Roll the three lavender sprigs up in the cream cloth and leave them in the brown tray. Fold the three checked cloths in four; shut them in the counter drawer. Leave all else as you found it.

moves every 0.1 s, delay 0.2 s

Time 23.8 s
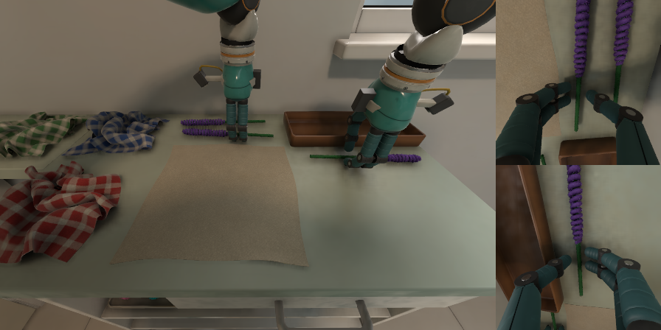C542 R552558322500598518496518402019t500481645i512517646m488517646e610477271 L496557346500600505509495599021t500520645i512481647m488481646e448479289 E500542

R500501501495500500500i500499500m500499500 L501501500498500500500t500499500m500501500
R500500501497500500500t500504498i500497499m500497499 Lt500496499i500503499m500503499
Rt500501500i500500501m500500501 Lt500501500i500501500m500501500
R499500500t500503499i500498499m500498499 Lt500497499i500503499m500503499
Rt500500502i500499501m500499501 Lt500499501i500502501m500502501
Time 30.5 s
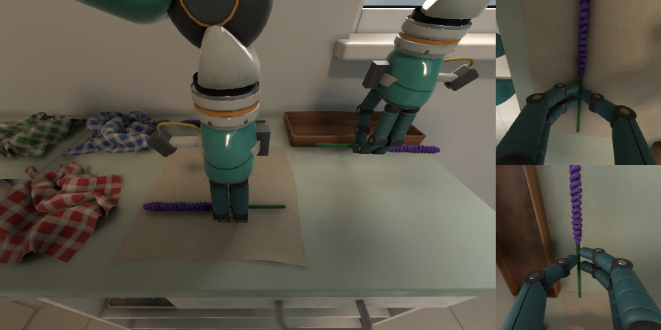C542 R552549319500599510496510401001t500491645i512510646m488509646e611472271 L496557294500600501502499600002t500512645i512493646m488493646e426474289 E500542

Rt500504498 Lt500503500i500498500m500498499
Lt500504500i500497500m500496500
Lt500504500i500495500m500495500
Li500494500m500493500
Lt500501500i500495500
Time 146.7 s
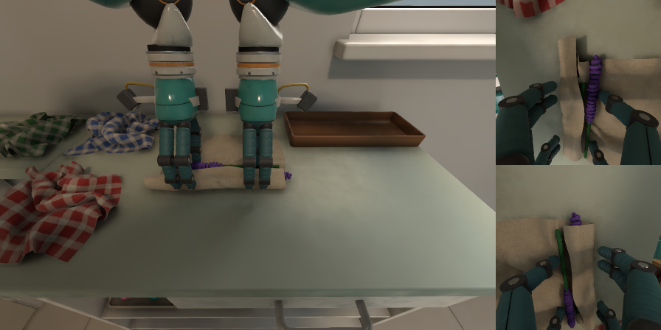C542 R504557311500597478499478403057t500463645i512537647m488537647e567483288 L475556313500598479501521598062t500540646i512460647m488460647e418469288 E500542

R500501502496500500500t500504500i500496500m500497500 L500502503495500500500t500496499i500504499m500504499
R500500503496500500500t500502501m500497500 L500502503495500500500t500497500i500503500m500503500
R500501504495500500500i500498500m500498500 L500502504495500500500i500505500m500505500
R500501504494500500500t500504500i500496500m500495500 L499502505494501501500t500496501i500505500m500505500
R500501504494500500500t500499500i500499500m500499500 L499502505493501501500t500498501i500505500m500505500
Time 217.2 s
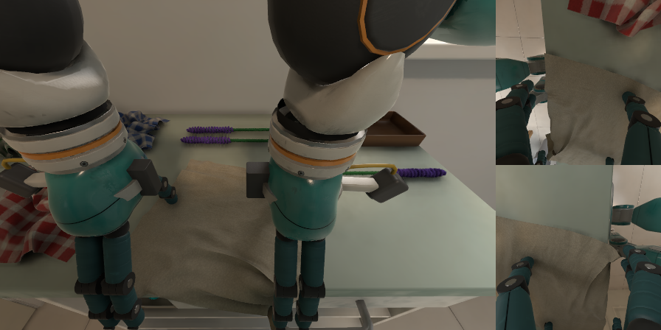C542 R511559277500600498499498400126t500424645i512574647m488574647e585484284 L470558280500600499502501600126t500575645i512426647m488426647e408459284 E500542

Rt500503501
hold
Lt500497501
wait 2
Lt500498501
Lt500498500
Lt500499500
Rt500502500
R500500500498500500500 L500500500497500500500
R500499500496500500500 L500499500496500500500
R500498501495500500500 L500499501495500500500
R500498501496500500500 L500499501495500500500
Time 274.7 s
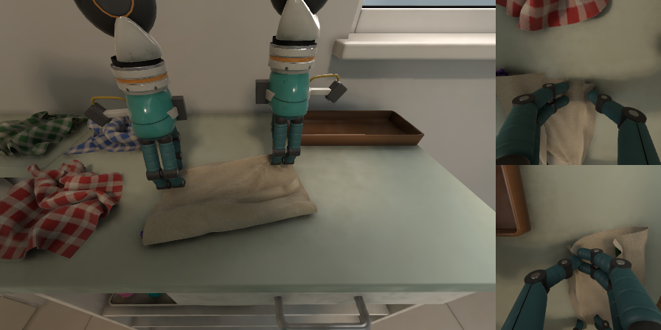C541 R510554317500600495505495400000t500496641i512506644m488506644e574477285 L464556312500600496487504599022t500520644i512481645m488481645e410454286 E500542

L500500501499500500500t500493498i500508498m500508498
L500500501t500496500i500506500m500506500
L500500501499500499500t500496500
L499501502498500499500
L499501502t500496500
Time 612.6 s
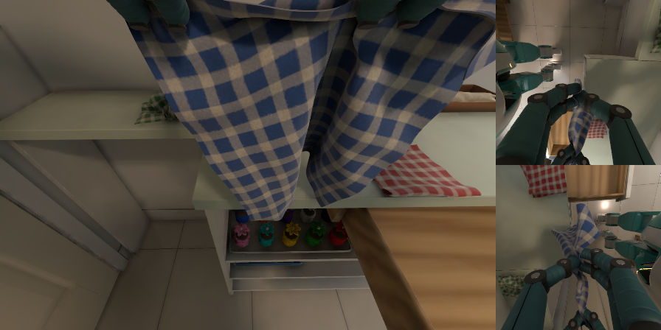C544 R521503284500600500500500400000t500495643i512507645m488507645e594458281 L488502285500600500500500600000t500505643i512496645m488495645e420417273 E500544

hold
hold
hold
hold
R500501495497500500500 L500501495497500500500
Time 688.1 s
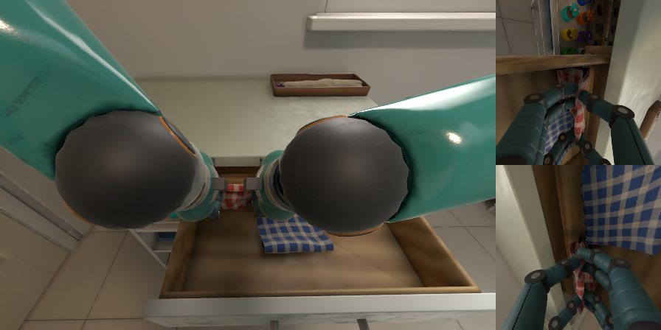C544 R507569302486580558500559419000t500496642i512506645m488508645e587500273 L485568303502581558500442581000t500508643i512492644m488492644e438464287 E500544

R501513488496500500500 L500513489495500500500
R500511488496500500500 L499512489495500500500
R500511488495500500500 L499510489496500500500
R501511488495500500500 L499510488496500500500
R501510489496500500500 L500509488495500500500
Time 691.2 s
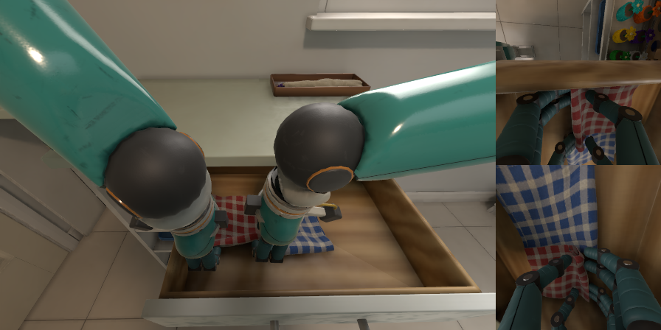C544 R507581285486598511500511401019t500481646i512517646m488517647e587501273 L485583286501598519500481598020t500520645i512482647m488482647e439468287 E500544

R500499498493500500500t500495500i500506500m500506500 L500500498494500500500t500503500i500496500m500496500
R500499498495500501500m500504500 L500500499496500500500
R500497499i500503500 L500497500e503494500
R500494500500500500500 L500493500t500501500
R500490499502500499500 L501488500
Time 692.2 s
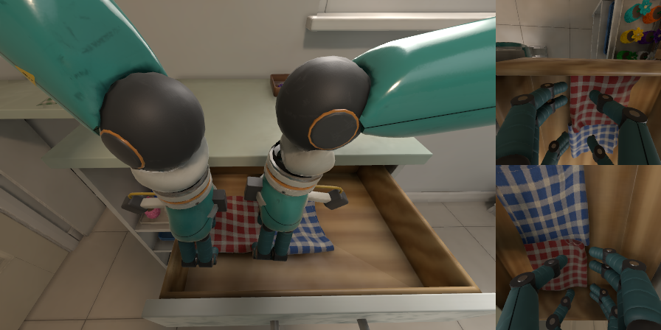C544 R507574284486599503500503400031t500475646i512524646m488524647e587496275 L485575285502600509500491600032t500525645i512476646m488476647e439459287 E500544

R501478500504500500500 L500476500502499500500e498478498
R502476501505500500500t500501500m500499500 L500474501502499500500
R503473502505500500500i500499500 L500471503503500500500
R504472502505500500500i500501500 L500470503504500500500
R505471503505500500500i500499500 L500470503504500500500i500501500e497473494
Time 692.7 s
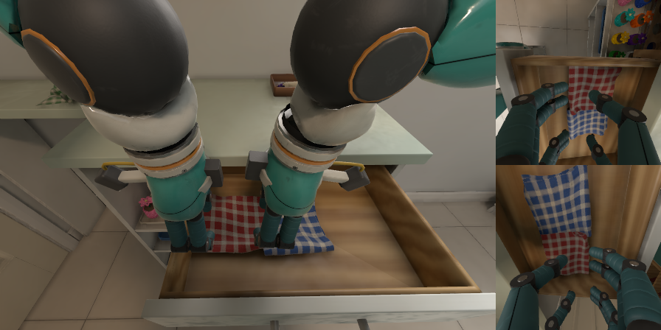C544 R508562284486598511500511401031t500475646i512524646m488524647e590490277 L485561286502599513499487599030t500524645i512477646m488477646e437447286 E500544

R506473503505500499500i500501500 L500472503504500500500i500501500e498474493
R505477502504500499500t500504499i500498500m500497499 L500476503503500500500t500496499i500503499m500503499
R503482502503500500500t500501500m500499500 L500481503503500500500t500500501i500499500m500500501
R502491501t500503499m500497499 L500490501t500496499i500503499m500503499
R501497501t500499500m500501500 L500497500t500501501i500500501m500500501
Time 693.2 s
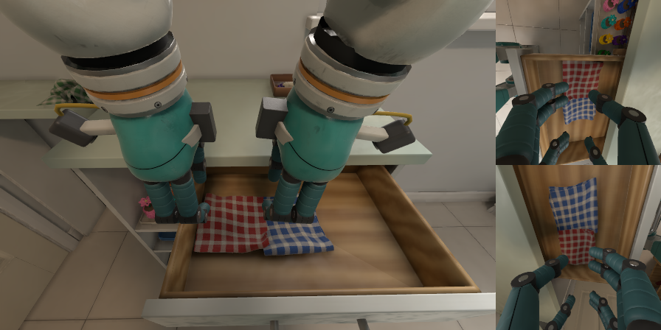C544 R510547286486597520500520402028t500477645i512523646m488522646e593482278 L485546288502598520499480598028t500523645i512478646m488478646e434434283 E500544

hold
Lm500499500
Lt500501500
B500502500
B500506500
B500510500
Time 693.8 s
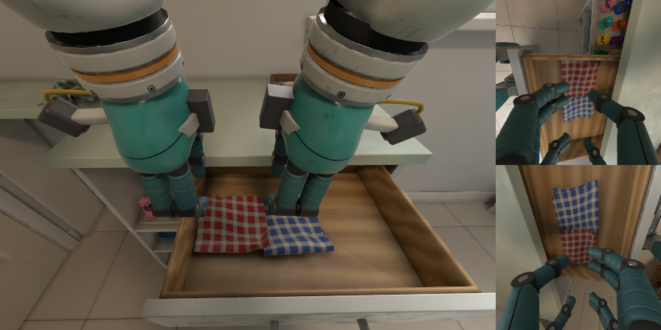C544 R511546286486597520500520402028t500477645i512522646m488522646e594480279 L485545288502598521500479598028t500523646i512478647m488478646e434433282 E500544

B501514500
B501518500
B501522500
B501525500
B501528500
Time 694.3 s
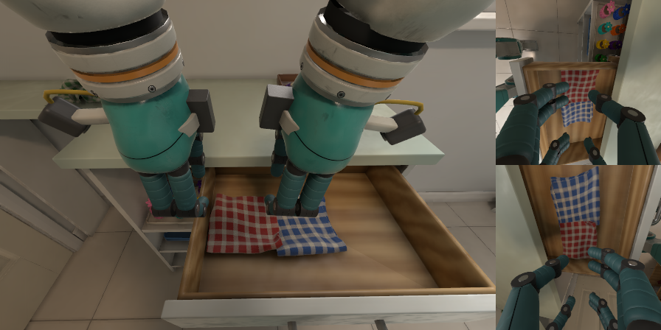C543 R508546290486597520501520402028t500477645i512522646m488522646e591480282 L482545291502598521499479598028t500523646i512478647m488478646e432433285 E500544

B501531500
B501533500
B501535500
B502536500
B502537500
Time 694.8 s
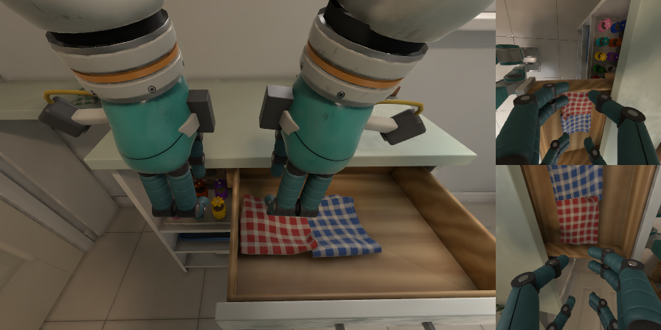C545 R507548289486597520501520402028t500477645i512522646m488522646e592482281 L481547290502598521499479598028t500523646i512478647m488478646e432434284 E500544

B501538500
B501538500
B502537500
B502537500
B501535500
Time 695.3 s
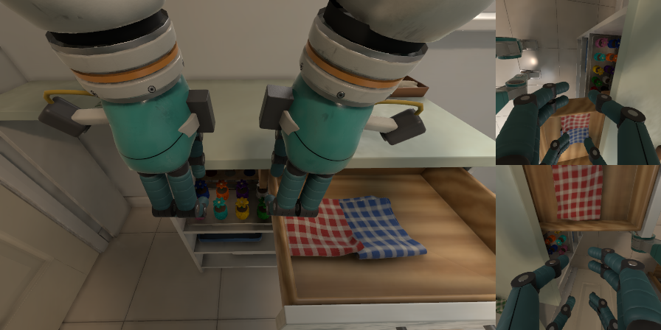C544 R508547292486597520500520402028t500477645i512522646m488522646e593481284 L482546293502598521500479598028t500523646i512478647m488478646e433434288 E500544

B501533501
B501532501
B501529500
B501526499
B501523500
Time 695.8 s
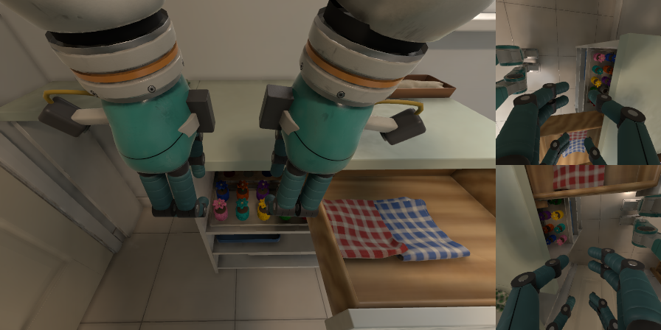C544 R511547288486597520500520402028t500477645i512522646m488522646e595481280 L484546289502598521500479598028t500523646i512478647m488478646e435434284 E500544

B501519500
B501515500
B501511500
B500508500
hold
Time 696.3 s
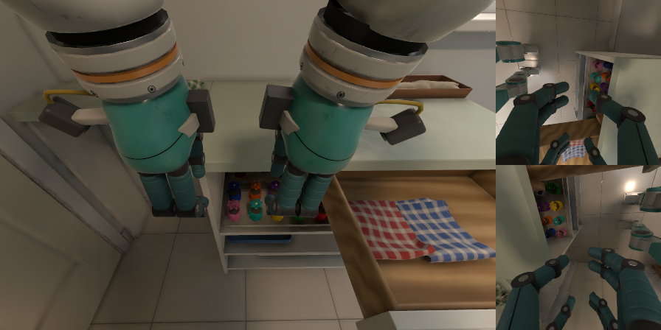C544 R509545289486597520499520402028t500477645i512522646m488522646e593479280 L483544291502598521501479598028t500523646i512478647m488478646e433432286 E500544

B506504500
B519509500
B533516500
B542521501
R498501503500500500500 B545523501
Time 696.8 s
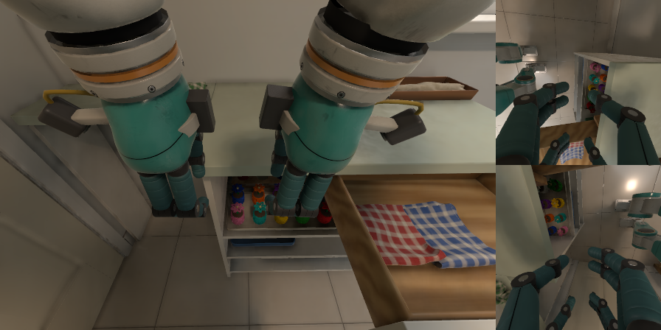C544 R509547290486597521500521402028t500477645i512522646m488522646e591482281 L482546291502598522500478598028t500523646i512478647m488478646e432434285 E500544

B540520500
B529515500
B515507500
hold
B499500500
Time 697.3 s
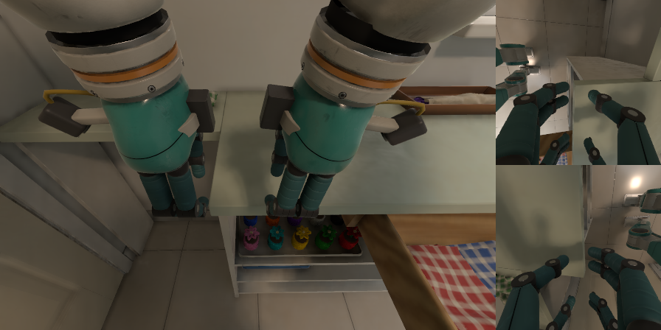C543 R509549289486597520501520402028t500477645i512522646m488522646e592483280 L482548290502598521499479598028t500523646i512478647m488478646e432436283 E500544

B500500500
B502501500
B504502500
B505503500
B505503500
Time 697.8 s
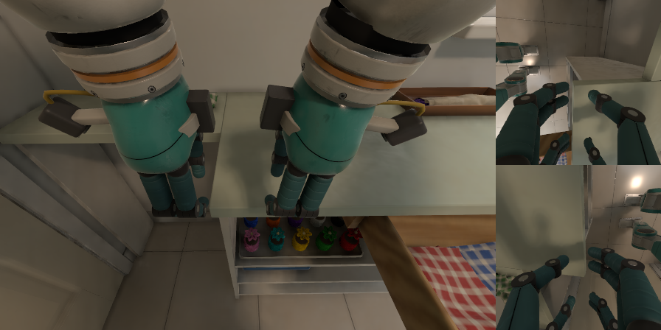C544 R511547290486597521499521402028t500477645i512522646m488522646e594481281 L485546292502598521501479598028t500523646i512478647m488478646e434433287 E500544

B506503500
B507503500
B507503500
B507504500
B508504500
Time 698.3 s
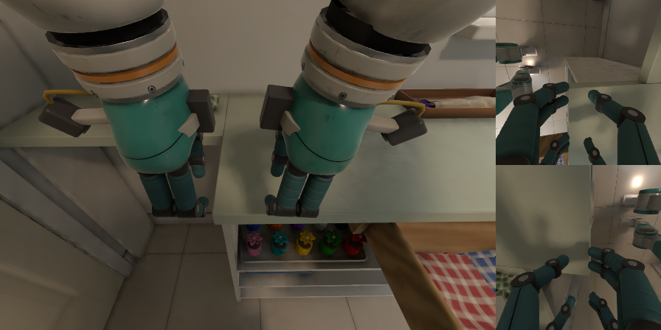C544 R513547290486597521500521402028t500477645i512522646m488522646e596482282 L487546291502598521500479598028t500523646i512478647m488478646e436434286 E500544

B508504500
B509504500
B509505500
B509505500
B510505500
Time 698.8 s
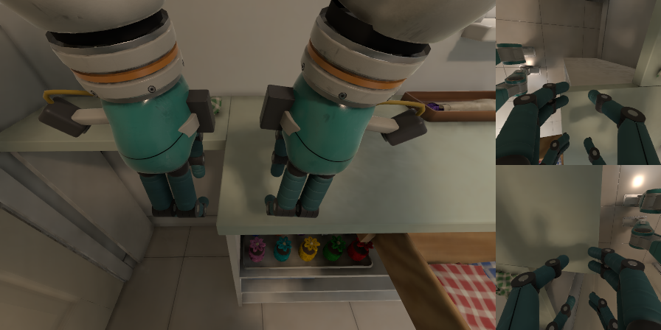C543 R509542289486597521500521402028t500477645i512522646m488522646e592477280 L483541291502598521500479598028t500523646i512478647m488478646e432429286 E500544

B510505501
B510505501
B509504500
B509504500
R500500500 B509505500
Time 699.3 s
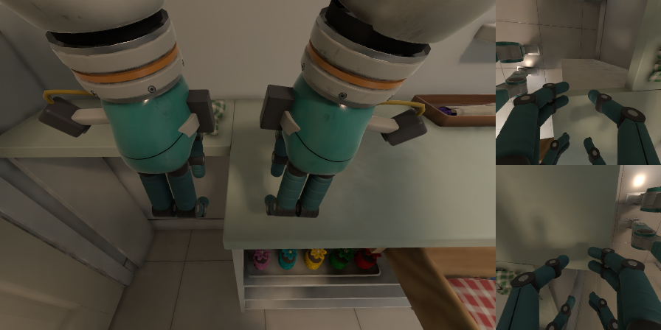C543 R512551287486597521500521402028t500477645i512522646m488522646e595485278 L485550289502598521500479598028t500523646i512478647m488478646e435438283 E500544

B509505500
B509504500
B508504500
B508504500
B507504500
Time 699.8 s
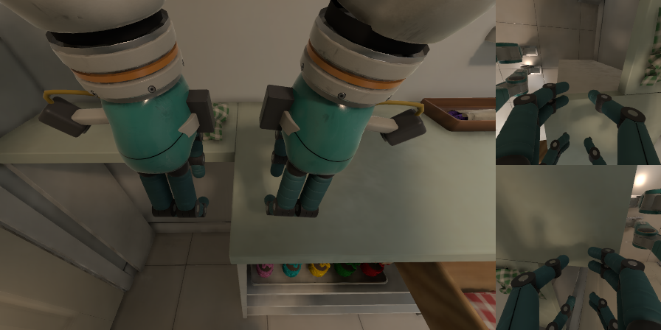C545 R507543286486597521500521402028t500477645i512522646m488522646e590477277 L481542288502598521500479598028t500523646i512478647m488478646e430429282 E500544

B506503500
B506503500
B505502500
B504502500
B504502500
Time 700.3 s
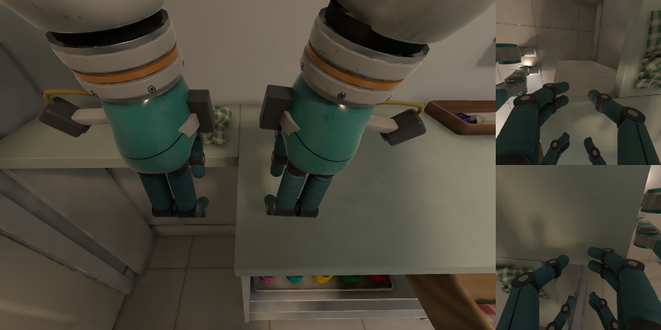C544 R510547286486597521500521402028t500477645i512522646m488522646e593482278 L484546287502598521500479598028t500523646i512478647m488478646e433434282 E500544

B503502500
B502501500
hold
hold
hold
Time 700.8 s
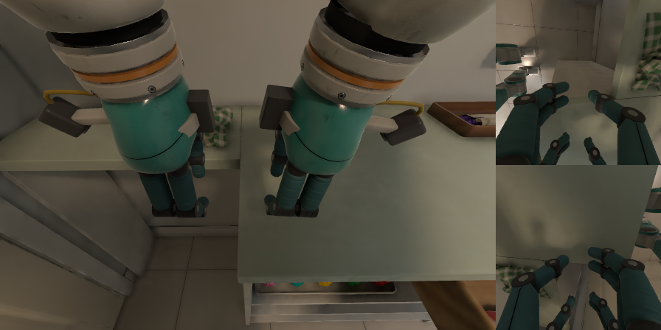C544 R511543288486597521500521402028t500477645i512522646m488522646e594477279 L485542289502598521500479598028t500523646i512478647m488478646e434430284 E500544

hold
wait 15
R499500501 L499500501
R496500505499500500500 L496500505499500500500
R492499510498500500500t500499500i500501500 L491499510498500500500i500499500
R488499516497500499500 L486499515496500500500
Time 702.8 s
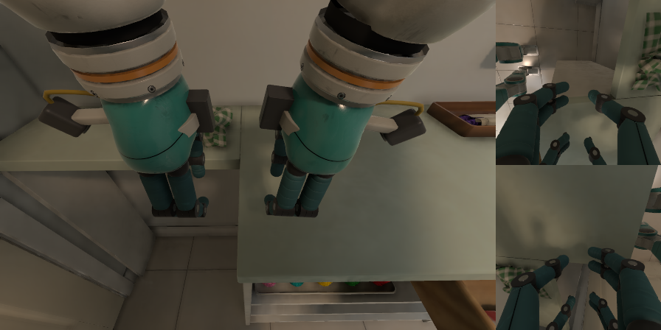C544 R511543288486597521500521402028t500477645i512522646m488522646e594477279 L485542289502598521500479598028t500523646i512478647m488478646e434430284 E500544

R485499520496500499500 L483499519495500500500
R482498523496501500500 L480499522495500500500
R481498525495501500500m500501500 L478499525495500501500t500501500m500499501
R480498527495500499500 L476498526494500501500
R479498528495500499500t500499500 L475498527494501501500i500499500m500499500
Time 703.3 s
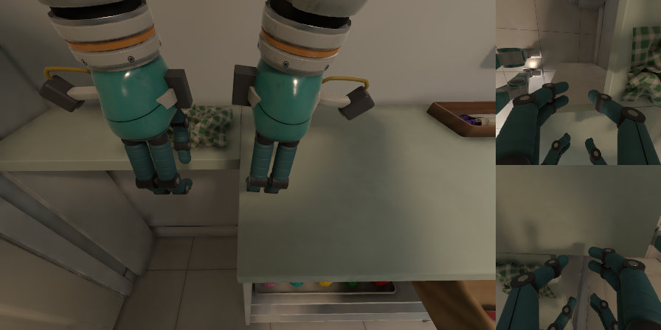C544 R504543297487598515500515401029t500476645i512523646m488522646e587476283 L477541298502599514500486599029t500523646i512477647m488478646e426429282 E500544

R480499527495500499500 L476499527494501500500
R481499526495500499500 L477499525494500500500
R482498524496501500500 L479498523495500501500
R484498521497501500500i500501500m500501500 L482499521496501501500t500501500m500499500
R488499517497500499500 L486499517497501500500
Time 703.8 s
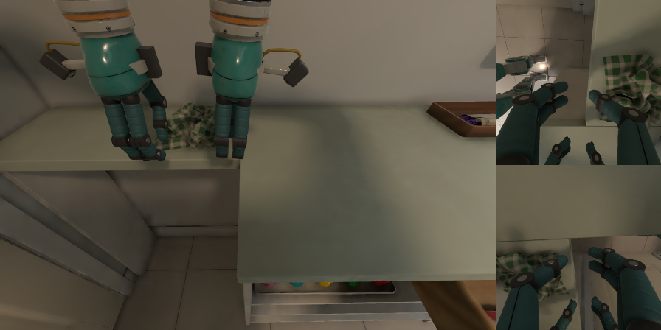C544 R493542311489599505500505400030t500475645i512523646m488523646e571475286 L464540312501600502500498600030t500524646i512477647m488477646e415433280 E500544

R491500513 L489499512497500500500
R495499507500500500500 L494500507
R498500502
R500500500
hold
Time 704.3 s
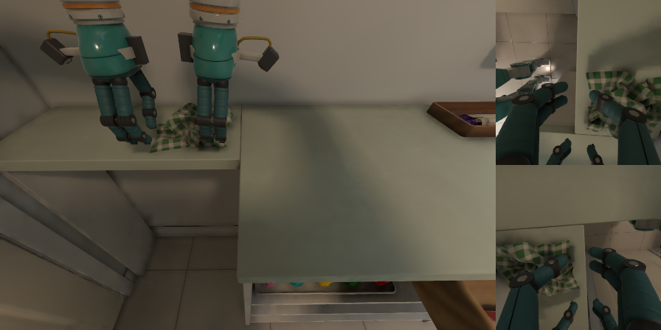C544 R487541319490599500499500400031t500475645i512524646m488524646e561475287 L457540319500600496501504600032t500525646i512477647m488476647e412438280 E500544

R500501501499500500500
R499504504497500500500 L499504504498500500500
R498507507496500500500 L499509507496500500500
R497510510494500500500 L499514509495500500500
R497512512493500500500 L499516510495500500500
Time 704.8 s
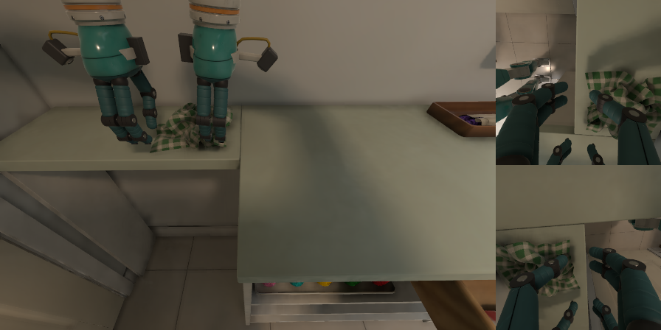C544 R487542320490599498499498400031t500475645i512524646m488524646e560475287 L457541320500600495501505600032t500525646i512477647m488476647e413439281 E500544

R497513510495500500500 L498515509495500500500
R498512507496500500500 L498513506497500500500
R499511503 L500511503499500500500
R500510501 L500509501
R501510500 L500508500
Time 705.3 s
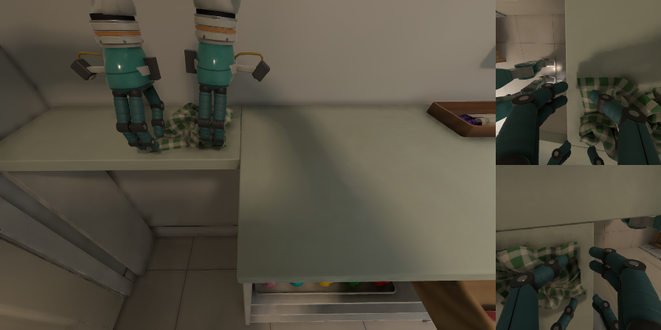C544 R485548325490599488499488401031t500475645i512524646m488524646e550479286 L456548324500599486500514599032t500525646i512477647m488476647e417449284 E500544

R500509500 L500507500
R500508500 L500505500
R500506500 L500505499
R500503499 L499505498
R501503497t500499501 L497504497
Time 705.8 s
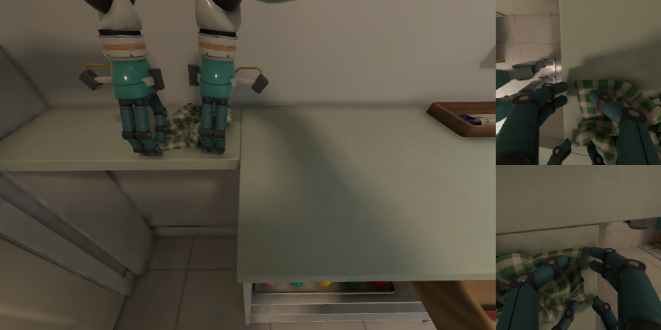C544 R485553325489599488499488401031t500475645i512524646m488524646e548481285 L456552325500599487500513599031t500524645i512477647m488476647e418451285 E500544

R501503496500500500500 L493504496t500502501e498498500
R502503494501500499500t500499501 L490504495
R502504493t500499501 L488504493500500501500t500503501
R502504493500500499500t500499501 L487504493501500501500t500504501
R502504492500500499500 L486504493501500500500t500504502
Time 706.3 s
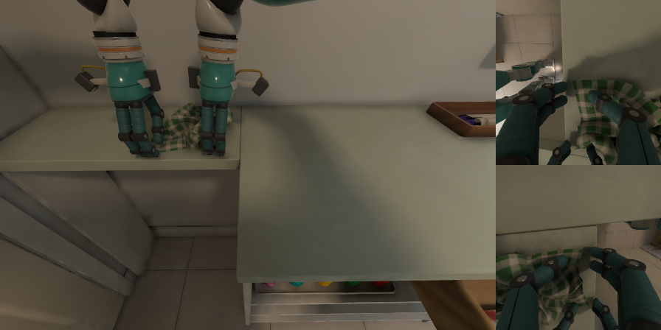C544 R485553324490599490499490401031t500475645i512524646m488524646e550482285 L454552324501599487501513599030t500523645i512477647m488476647e416450284 E500544

R502504492501500499500 L487504494501500500500t500504502
R503504493502500499500 L487504494501500500500t500505502
R503505494503500499500 L488505494503500501500
R502505494504501499500 L487506494505500501500
R502505493505501499500e509498501 L487506493506500500500
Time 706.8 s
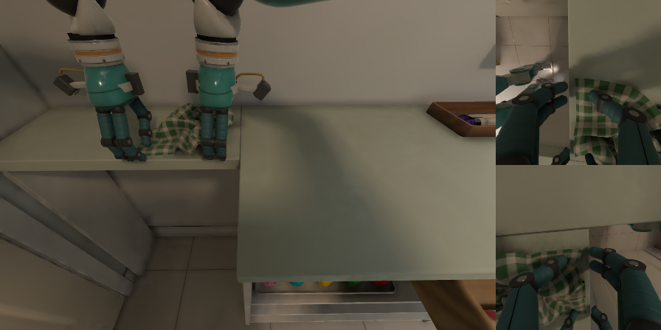C544 R486553320491599494500494400032t500474646i512524646m488524646e555482285 L448552322501600492501508600031t500524645i512477647m488476647e411447282 E500544

R502505493507500499500 L487506492507499500500
R502506493508500499500t500501500 L488506493508499500500e488495493
R502505493508500499500 L489507493508500500500e484501492
R502505493508500499500t500502500 L489507493508500500500e481505490
R501505494508500498500 L489507492509499500500t500500501e481506490
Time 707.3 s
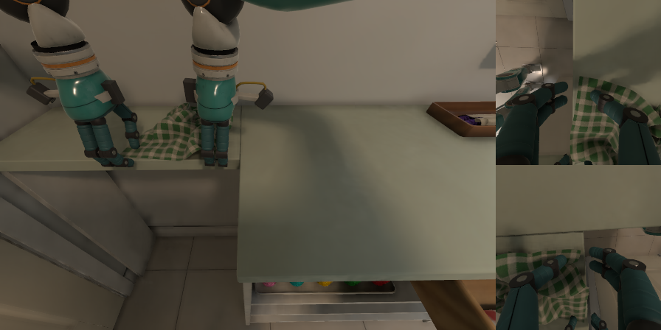C544 R487554318492599507499507400033t500473646i512524646m488524646e560481286 L443553319501600506501494600034t500527646i512477647m488476647e405442278 E500544

R501505494509501498500t500503500 L489506493509499501500e484505490
R501505494510501498500 L491506493509500500500t500498500e487505491
R501505494510501498500 L492507493510500500500t500496500
R501505494510501498500t500503499 L493506493510500500500
R501505495510500498500 L493506494509499500500t500495499
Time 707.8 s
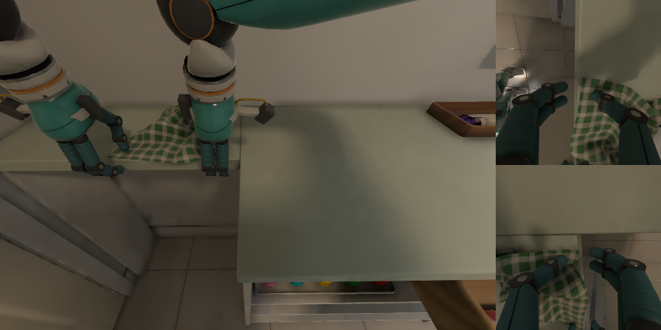C544 R488556315494597525499525403032t500474646i512524646m488524646e562481286 L438554317500597525501475597036t500529647i512477647m488476647e396444273 E500544

R500504496510500499500 L494506495509499500500t500495499
R500504496510501499500 L495506495510500499500t500495499
R500504496509501499500 L495506495510500499500t500495499
R500504496509500499500t500501500 L495505495509500500500
R500503497508500499500 L496505496507500500500t500495499
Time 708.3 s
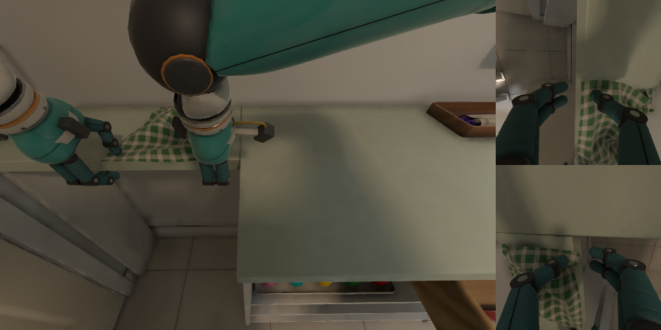C544 R488557313497590544499544410031t500476645i512524646m488524646e561482285 L435556315501590544501456590034t500527646i512477647m488476647e388450267 E500544

R500503497506500500500 L497504497505500500500e496507497
Lt500495499
hold
hold
Lt500496499
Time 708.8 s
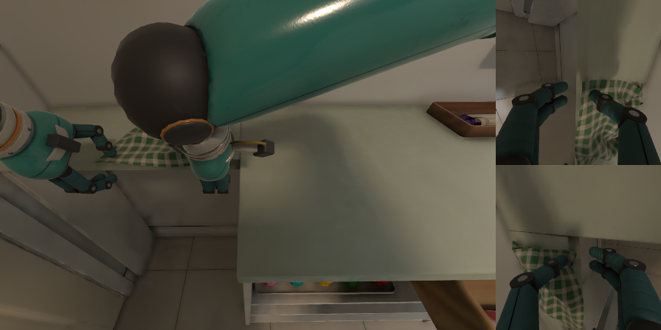C544 R488558312498584555499555416032t500475646i512524646m488524646e560484285 L434557314501584555501445584032t500525646i512477647m488476647e384455264 E500544

Rt500503499i500499500m500499500 L500503499500499500500i500503499m500501500
R500501501500501499500t500508498i500495499m500495499 Lt500493498i500506498m500504499
R500500502501501499500t500501500i500499500m500500501 L500502500500500500500t500494498
R500500502501500500500t500507498i500495499m500495499 L500501501
R500500502501500500500t500502501i500498501m500498501 L500501501501500500500t500495499m500502500
R501499502501500500500t500503501i500496501m500495500 L500500502i500501500m500502500
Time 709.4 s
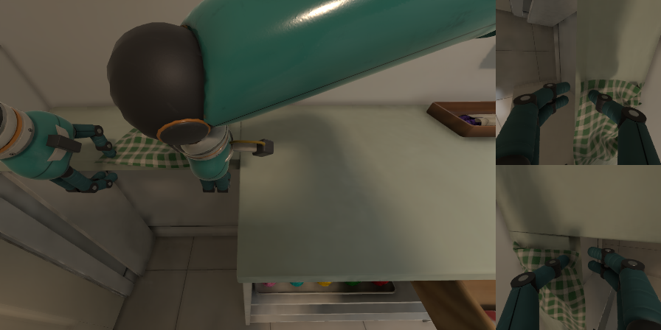C544 R488558312499583555499555417026t500478645i512521646m488521646e560484285 L434557314500583556501444583026t500523645i512481646m488478646e384455264 E500544

R500499502501500500500t500503501i500497501 L500499502501500499500t500495499i500502500m500502500
R500499502501500500500t500502500i500498500m500498500 L500499502t500495499i500503500m500503499
R500499502t500507498i500495498m500495499 L500499501t500494499i500504500m500504499
R500499502t500503500i500496500m500497500 L500499501t500499502i500502502m500503501
R500498501t500503499i500497499m500497499 L500499501t500499502i500502501
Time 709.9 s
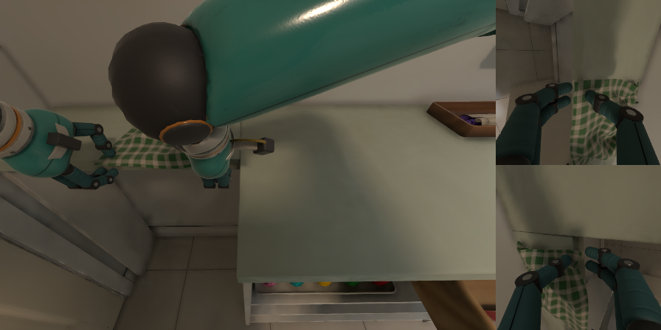C544 R488557313499582557499557418019t500481645i512518647m488518646e560484285 L434556315501582557500443582018t500518644i512483645m488481646e383456263 E500544

R500498501t500508497i500493498m500493498 L500499501t500499502m500502501
R500498501t500499500i500501500m500501500 L500498501t500497500i500503500m500504500
R500499501t500505499i500496499m500496499 L500498501t500495498i500504499m500504499
R500498500t500510496i500492497m500492497 L500498501t500487494i500511496m500510496
R500497501t500518492i500486495m500486495 L500497501t500481491i500516494m500515494
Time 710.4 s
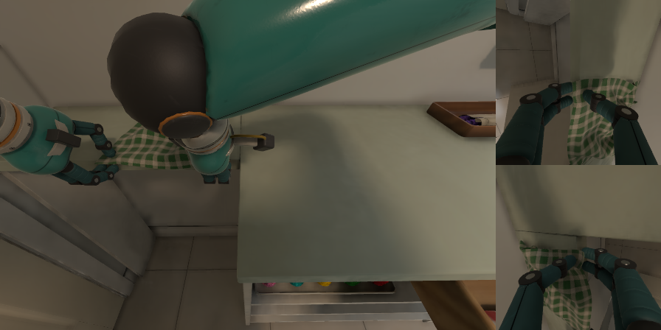C544 R488556314499582557499557418006t500489643i512512645m488512645e560483285 L434555316501582557500443582012t500515645i512486646m488485646e383455263 E500544

R500497501i500487495 L500497501t500483492i500514494
R500497501t500511495m500490497 L499496501t500492496i500509496m500507497
R500497501t500511495i500491497 L499496502t500496499i500507498m500504499
R500497501i500491496m500490496 L500497502t500500501i500504499m500501500
Ri500490496 L500499501t500499500i500504499m500502500
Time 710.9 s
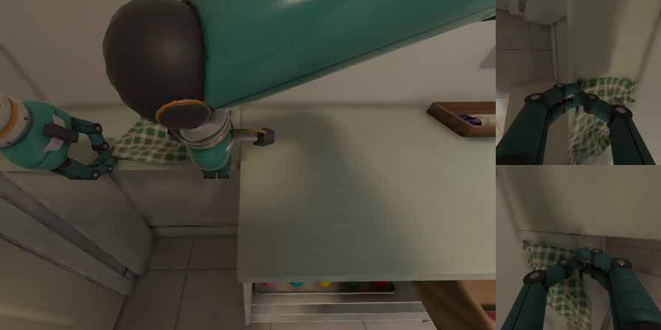C544 R488554314499582557499557418000t500496641i512505643m488507644e560482286 L434553316501582557500443582000t500503641i512493644m488494643e383454263 E500544

Rt500512494m500489495 Lt500497499i500506498m500503499
R500500500i500490496 Lt500495498m500505499
Li500507497
Ri500489495m500488495 Lt500493497i500508497m500506498
Rt500512493 Lt500492496i500509496m500507497
Lt500491496
Rt500513493 Lt500490495i500510495m500508496
Lm500509496
Lt500489494i500511495
Lt500488494i500512495m500510496
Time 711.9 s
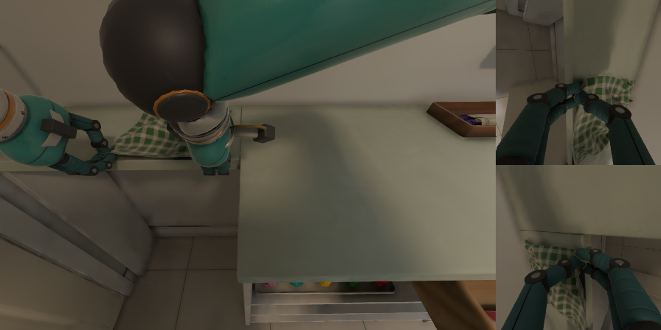C544 R488553315499582557499557418000t500496642i512504644m488506645e560481286 L434552317501582557500443582000t500503642i512495645m488495644e383453263 E500544

R501498500 L501498500t500487493m500510495
R503494501498500500500 L504494501498500500500i500512494m500511495
R507488502496500499500 L507489502496500501500t500487493i500512494
R511484503495500499500 L510484502495500501500t500487493m500511495e510481507
R513481503494501499500 L512481502494500500500e511478507
R514478502493501500500 L513478503493500500500e511477506
R517477501493500500500 L515477502493500500500i500512494e513477506
